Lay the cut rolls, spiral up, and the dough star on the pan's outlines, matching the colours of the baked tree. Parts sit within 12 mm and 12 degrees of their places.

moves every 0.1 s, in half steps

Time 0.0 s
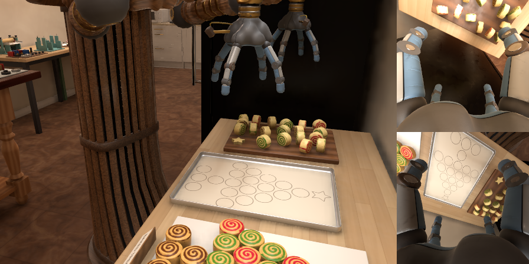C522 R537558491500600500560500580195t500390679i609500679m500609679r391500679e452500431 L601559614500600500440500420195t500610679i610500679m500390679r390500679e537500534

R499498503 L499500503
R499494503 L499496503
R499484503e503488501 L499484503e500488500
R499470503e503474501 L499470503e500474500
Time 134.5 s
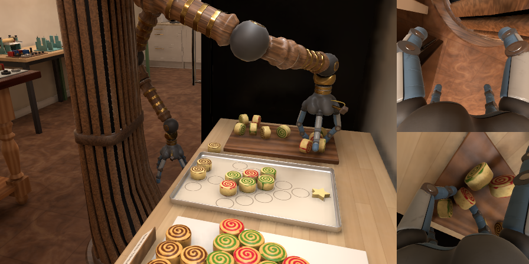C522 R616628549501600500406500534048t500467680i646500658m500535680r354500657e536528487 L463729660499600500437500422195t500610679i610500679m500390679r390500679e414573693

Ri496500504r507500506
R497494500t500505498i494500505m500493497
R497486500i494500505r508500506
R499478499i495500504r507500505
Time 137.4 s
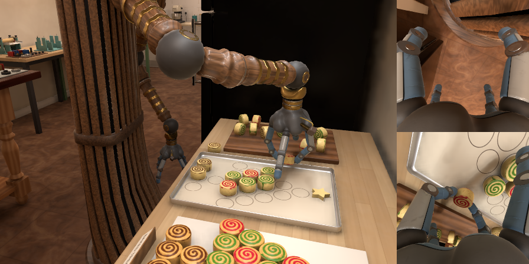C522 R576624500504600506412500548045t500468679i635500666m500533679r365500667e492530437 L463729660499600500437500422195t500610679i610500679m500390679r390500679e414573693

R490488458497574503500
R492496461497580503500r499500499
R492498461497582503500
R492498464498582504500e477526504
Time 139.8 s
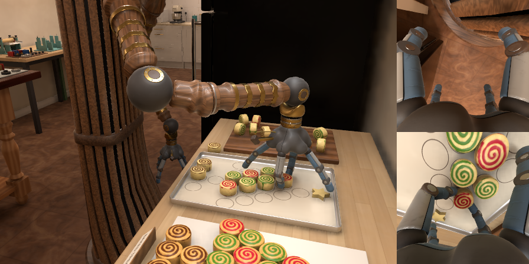C522 R569633479500600500553500585045t500468679i635500666m500533679r364500666e473550441 L463729660499600500437500422195t500610679i610500679m500390679r390500679e414573693

R499500501
hold
Rt500501499m500498499
R499498501t500499500m500500501
R499496501m500501500
Rt500498500m500502500
R499486501t500498500m500502499
R499468501t500497500m500503500
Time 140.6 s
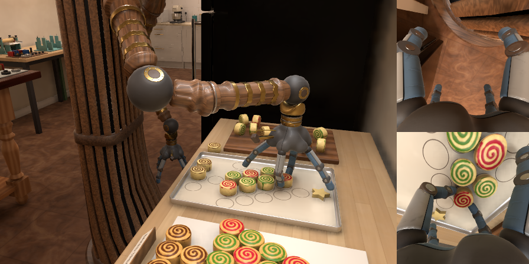C522 R569631479500600500553500585050t500465679i635500666m500535679r364500666e473550441 L463729660499600500437500422195t500610679i610500679m500390679r390500679e414573693

R502446517500492500500m500503500
R508426544500480500500t500498500i504500497r496500497
R514430576500466500500i508500495r493500495
R520454603500454500500i508500494r492500494e570470512
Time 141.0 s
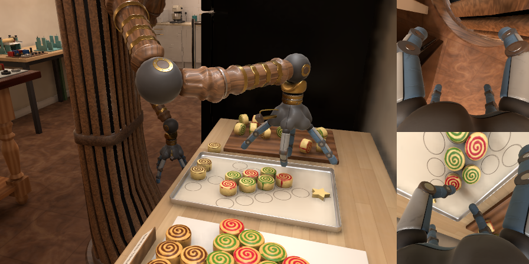C522 R573616494500600500530499595055t500463679i642500661m500537679r358500661e483543441 L463729660499600500437500422195t500610679i610500679m500390679r390500679e414573693

R522478620500446500500i507500495r494500495e582476526
R523490624500444500500i504500497r497500497e586484539
R523496624500444500500r498500498e585488547
R522498623500444500500i501500499r496500497e585486553
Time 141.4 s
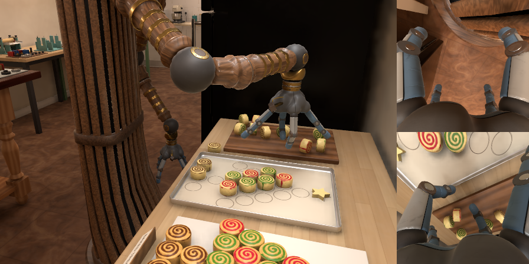C522 R578615518500600500492500600055t500463679i645500658m500537679r357500661e498540448 L463729660499600500437500422195t500610679i610500679m500390679r390500679e414573693

R522500623501446499500e583486560
R522500623501446499500r497500497e582484564
R520498619501446499500i502500498r499500499
R519498612501448499500
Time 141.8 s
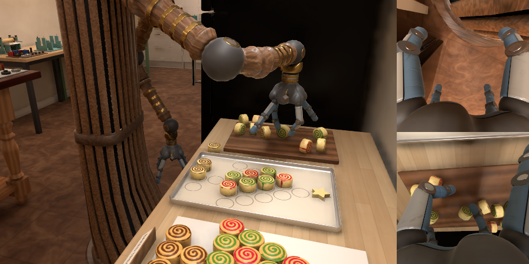C522 R583615545499600500451500587055t500463679i644500660m500537679r354500657e517537462 L463729660499600500437500422195t500610679i610500679m500390679r390500679e414573693

R517498600501456499500
R515498583501464499500i503500497
R512496562501472499500
R506498543501478499500
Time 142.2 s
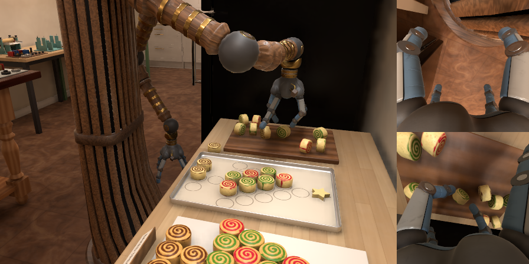C522 R587615563499600500430500571055t500463679i644500660m500537679r354500657e528534476 L463729660499600500437500422195t500610679i610500679m500390679r390500679e414573693

R503498530501486499500
R502498517501492499500e512492513
R500498508
hold
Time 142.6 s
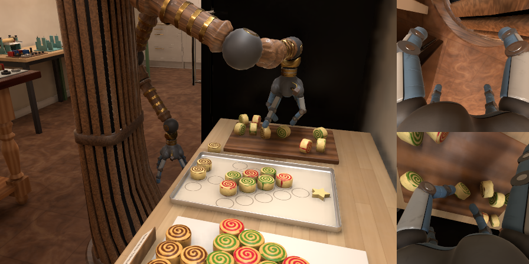C522 R587615566500600500426500567055t500463679i644500660m500537679r354500657e531533480 L463729660499600500437500422195t500610679i610500679m500390679r390500679e414573693

hold
hold
hold
hold
R496500496
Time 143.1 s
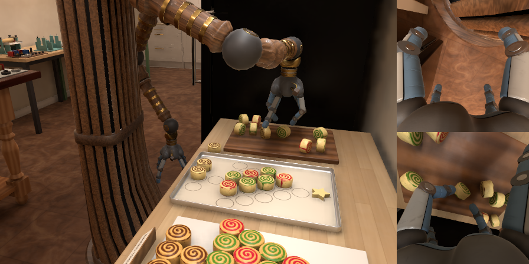C522 R587615566500600500426500568055t500463679i644500660m500537679r354500657e531533479 L463729660499600500437500422195t500610679i610500679m500390679r390500679e414573693

hold
R497498497
hold
hold
R497512500500498500500t500498500m500501500
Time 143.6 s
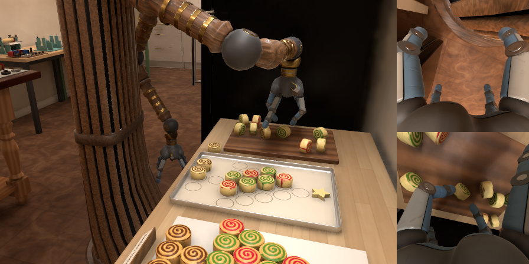C522 R587616566500600500426500567055t500463679i644500660m500537679r354500657e530533479 L463729660499600500437500422195t500610679i610500679m500390679r390500679e414573693

R497528500
R497540500
R499542499
R499534499
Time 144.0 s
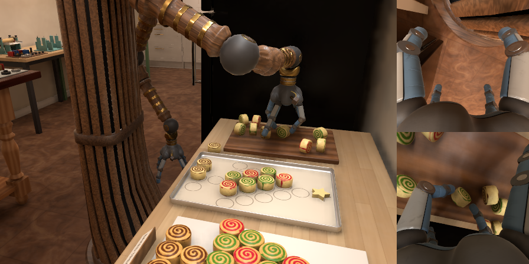C522 R587625566500600500426500567058t500461679i644500660m500538679r354500657e529538481 L463729660499600500437500422195t500610679i610500679m500390679r390500679e414573693

R497524497
R497514500
R497506500
R499502499
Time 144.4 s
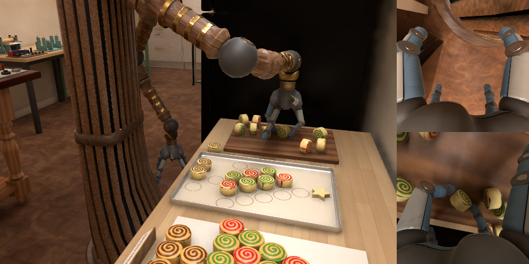C522 R587628566500600500426500567058t500461679i644500660m500538679r354500657e528539482 L463729660499600500437500422195t500610679i610500679m500390679r390500679e414573693

hold
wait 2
Rt500506500i502500498m500494500
hold
Rt500506500m500494500
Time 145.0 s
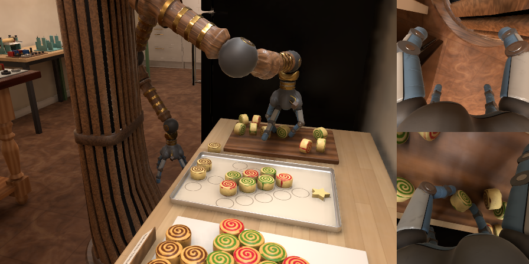C522 R587628566500600500426500567050t500465679i643500661m500535679r354500657e528539482 L463729660499600500437500422195t500610679i610500679m500390679r390500679e414573693

Ri503500497
Rt500504498i502500498m500494497r502500502
Ri499500500r507500506
R497494500t500505498i498500501m500493497
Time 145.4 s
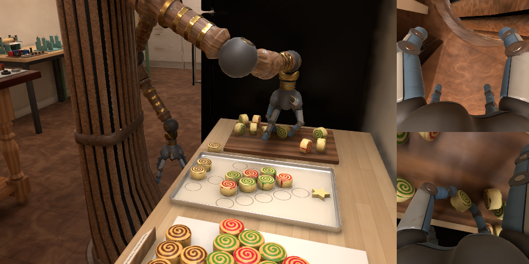C522 R587627566500600500426500567047t500467679i638500665m500533679r359500662e528539482 L463729660499600500437500422195t500610679i610500679m500390679r390500679e414573693

R497486500i499500501r507500505
R499480499i501500499r506500504
R499476499i502500498r506500504
R496480498r505500504
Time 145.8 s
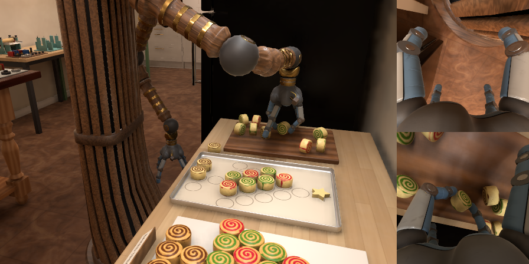C522 R587623566500600500426500567045t500467679i638500665m500533679r365500666e529538481 L463729660499600500437500422195t500610679i610500679m500390679r390500679e414573693

R496490498i497500502
Ri495500503
hold
Ri496500503
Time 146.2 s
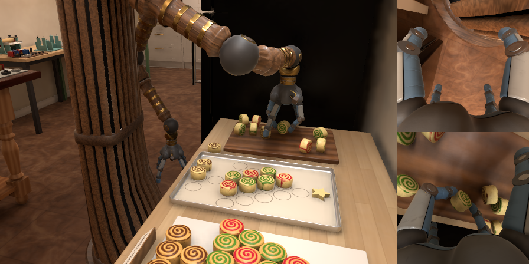C522 R587623566500600500426500567045t500468679i633500667m500532679r368500668e529537481 L463729660499600500437500422195t500610679i610500679m500390679r390500679e414573693

R497490497500502500500e504490499
R497474497500508500500m500495499
R496468490500526500500t500503499i500500499m500496499r499500499
R493474480500550500500i501500499
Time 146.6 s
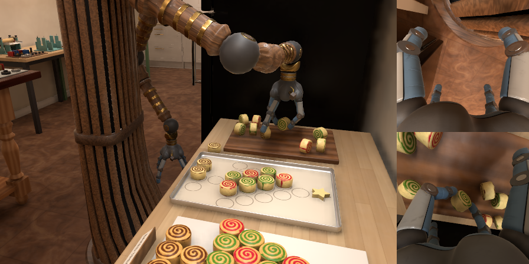C522 R586617564500600500442500581045t500468679i632500668m500532679r367500668e528537478 L463729660499600500437500422195t500610679i610500679m500390679r390500679e414573693

R492480473500568500500i502500498r498500499
R492488473500574500500i503500499r498500499e478522485
R493492471500576500500i502500499r499500499
R490494474500576500500r499500499
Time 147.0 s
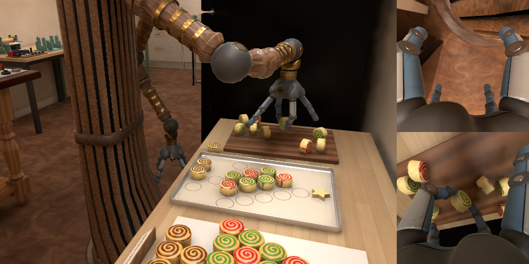C522 R585616558500600500489500599045t500468679i635500667m500532679r366500667e523541475 L463729660499600500437500422195t500610679i610500679m500390679r390500679e414573693

R492496473500576500500i504500497r499500499
R490498471499578501500e473530494
R490498471499578501500
R492498473500576500500
